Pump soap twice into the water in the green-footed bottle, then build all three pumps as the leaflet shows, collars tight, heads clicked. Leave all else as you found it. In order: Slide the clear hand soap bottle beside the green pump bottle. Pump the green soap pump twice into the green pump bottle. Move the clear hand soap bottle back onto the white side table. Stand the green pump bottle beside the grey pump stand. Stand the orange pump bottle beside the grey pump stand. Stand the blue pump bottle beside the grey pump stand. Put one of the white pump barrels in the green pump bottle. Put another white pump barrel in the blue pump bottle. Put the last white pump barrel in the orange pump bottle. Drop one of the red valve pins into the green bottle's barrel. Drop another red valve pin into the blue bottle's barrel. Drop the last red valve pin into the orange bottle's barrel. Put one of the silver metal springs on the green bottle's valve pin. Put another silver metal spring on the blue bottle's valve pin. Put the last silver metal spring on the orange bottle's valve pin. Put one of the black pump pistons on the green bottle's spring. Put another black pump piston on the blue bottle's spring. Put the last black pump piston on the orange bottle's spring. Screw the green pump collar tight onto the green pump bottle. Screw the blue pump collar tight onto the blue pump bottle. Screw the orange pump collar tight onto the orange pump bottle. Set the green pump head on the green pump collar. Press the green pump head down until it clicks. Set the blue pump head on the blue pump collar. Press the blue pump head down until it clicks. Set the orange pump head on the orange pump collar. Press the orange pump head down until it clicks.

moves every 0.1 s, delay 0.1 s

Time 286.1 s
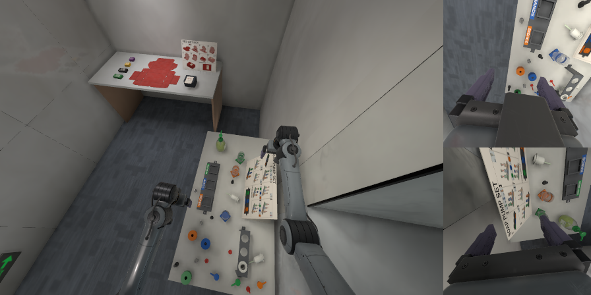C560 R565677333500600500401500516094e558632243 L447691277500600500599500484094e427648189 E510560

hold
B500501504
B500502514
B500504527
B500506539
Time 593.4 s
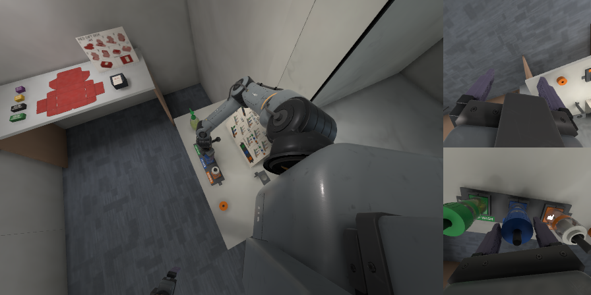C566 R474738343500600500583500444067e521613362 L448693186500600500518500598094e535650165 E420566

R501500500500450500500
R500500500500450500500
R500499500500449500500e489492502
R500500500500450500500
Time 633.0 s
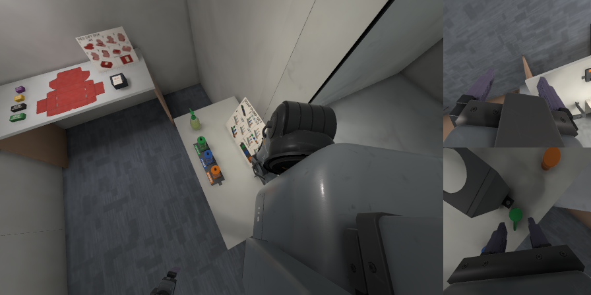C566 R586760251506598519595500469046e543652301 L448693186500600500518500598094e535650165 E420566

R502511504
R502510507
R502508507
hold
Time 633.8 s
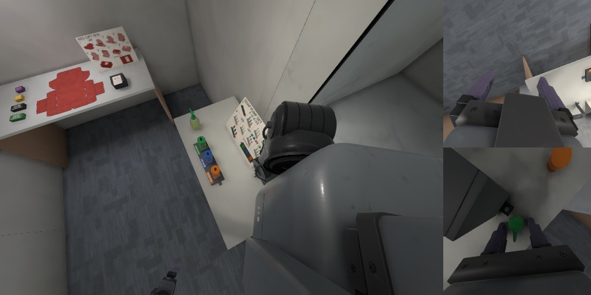C566 R587766254506598519595500469046e545652298 L448693186500600500518500598094e535650165 E420566

hold
hold
R500500500500500500492
hold
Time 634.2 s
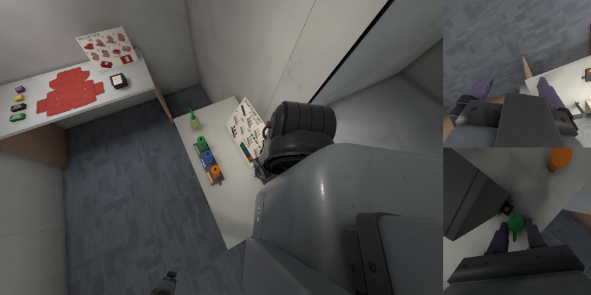C566 R587767254506598519595500469038e545652298 L448693186500600500518500598094e535650165 E420566

R500500500500500500492
hold
hold
hold
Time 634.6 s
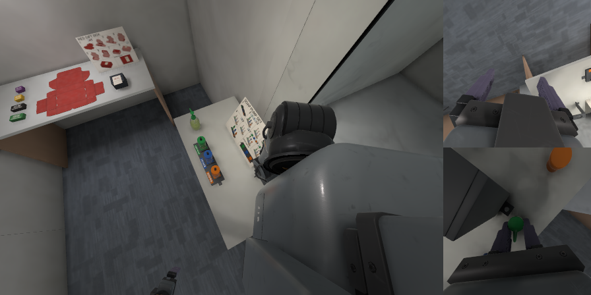C566 R587767254506598519595500469028e545652298 L448693186500600500518500598094e535650165 E420566

R500500500500500500492
hold
hold
R499496497
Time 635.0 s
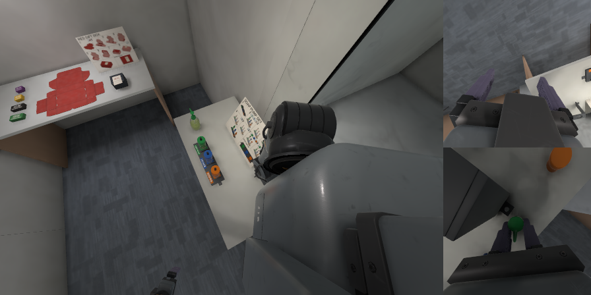C566 R587767254506598519595500469028e545652298 L448693186500600500518500598094e535650165 E420566

R497492494
R493493493
R488496495
R481499498
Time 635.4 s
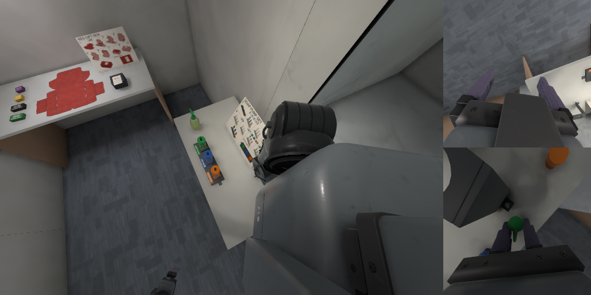C566 R585764251506598519595500469028e543652300 L448693186500600500518500598094e535650165 E420566

R477501501
R481502501500501500500
R488503501
R494505500
